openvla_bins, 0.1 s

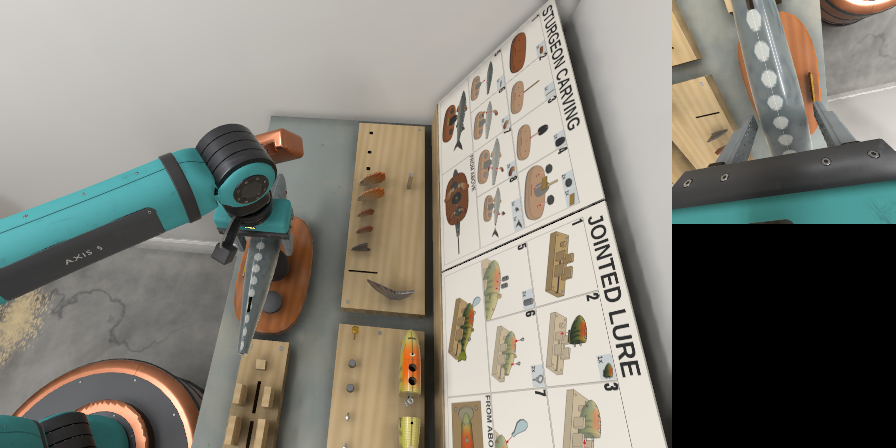R -123 37 734, 2 50 87, -99 -8 7, 72. Base. Camera 1645, -3 -50 -87

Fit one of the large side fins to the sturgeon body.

128 127 126 128 128 128 167 128 128 128
